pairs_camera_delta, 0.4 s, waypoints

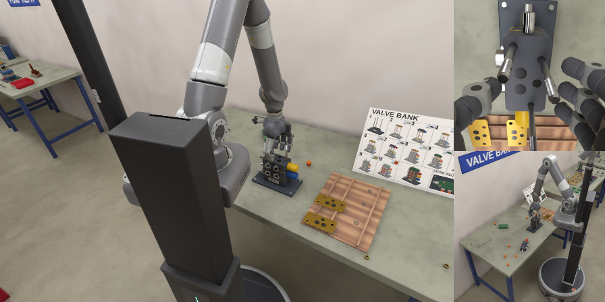R 212 4 1137, 15 79 59, 60 -55 58, 66, tips 0 -45 176, 30 44 178, 0 44 178, -30 44 178. Base. Camera 860, -12 -80 -59

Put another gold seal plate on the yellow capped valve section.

position x=+44 y=-78 z=-63 rotation rx=-0.2 ry=-0.3 rz=+0.0 grip=-1 thumb thumb_x=+0 thumb_y=-1 thumb_z=+0 index index_x=+0 index_y=+0 index_z=+0 middle middle_x=+0 middle_y=-1 middle_z=+0 ring ring_x=+0 ring_y=+0 ring_z=+0 | base forward=+0 left=+0 turn_left=+0.0
